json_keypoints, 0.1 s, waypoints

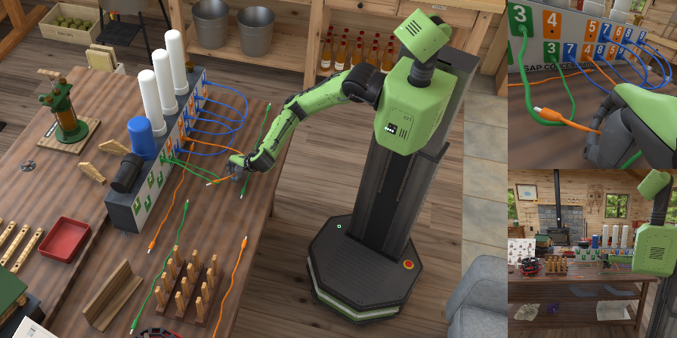R 349 -503 830, 27 -20 -94, -49 -87 4, 0, tips 18 35 106, 19 51 108, 6 44 68, -10 40 60. Base. Camera 1309 283 2345, -53 -37 -76, -58 82 0
{"arm": {"points": [316.8, -479.1, 942.9, 354.1, -494.1, 829.4, 344.2, -511.5, 830.2], "thumb": [17.9, 34.9, 106.3], "index": [19.4, 51.4, 108.3], "middle": [6.4, 43.8, 68.1], "ring": [-10.0, 40.4, 60.2]}, "base": [0.0, 0.0, 0.000]}

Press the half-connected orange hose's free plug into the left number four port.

{"arm": {"points": [310.6, -463.8, 961.7, 346.2, -472.4, 847.0, 340.5, -491.7, 848.5], "thumb": [18.0, 40.2, 104.0], "index": [20.7, 44.0, 103.9], "middle": [6.3, 43.7, 66.9], "ring": [-10.0, 40.9, 57.5]}}
